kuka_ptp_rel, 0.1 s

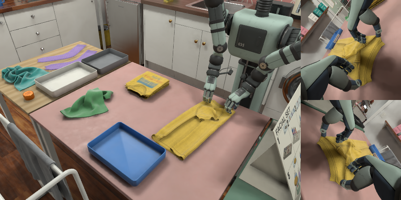R joints 131 -10 32 131 23 36 9, 402 -29 829, 2 0 -100, 93 36 2, 34, tips 12 16 105, 18 63 105, 4 63 105, -10 63 102. L joints 119 26 41 135 33 40 -23, 404 95 830, 2 -1 -100, -92 40 -2, 34, tips 13 -16 104, 17 -62 105, 3 -63 105, -10 -64 102. Torso joints 683. Base. Camera 1325 412 1534, -59 -55 -59, -68 73 0

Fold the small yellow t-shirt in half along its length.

R: PTP_REL {A1 -0.79, A2 -0.57, A3 -0.32, A4 -0.09, A5 0.31, A6 1.16, A7 0.29}
R: GRIP(34.4)
L: PTP_REL {A1 -0.54, A2 -0.08, A3 -0.20, A4 -0.20, A5 -0.42, A6 0.44, A7 -0.43}
L: GRIP(33.2)
